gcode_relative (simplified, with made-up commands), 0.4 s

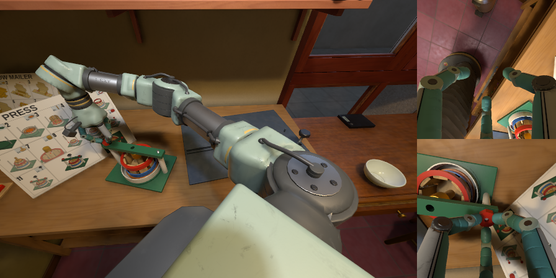R 627 -112 168, 1 0 -100, 99 14 1, 19, tips 0 -17 143, 15 10 144, -15 8 144. L 472 296 218, 0 0 -100, 98 18 0, 60, tips 0 38 147, 33 -19 147, -33 -19 146. Base. Head -49 46. Camera 79 -59 582, 45 -53 -72, -76 -65 0

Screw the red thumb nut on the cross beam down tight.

T1 G91 G1 X1.1 Y0.0 Z2.8 A0.0 B-0.2 C-0.3 S3.1
T1 M100 (thumb) 0.0 3.2 -1.8
T1 M100 (index) -4.7 -3.2 -2.8
T1 M100 (middle) 4.8 -2.9 -2.9
T2 G91 G1 X0.0 Y0.0 Z0.0 A0.0 B0.0 C0.0 S60.3
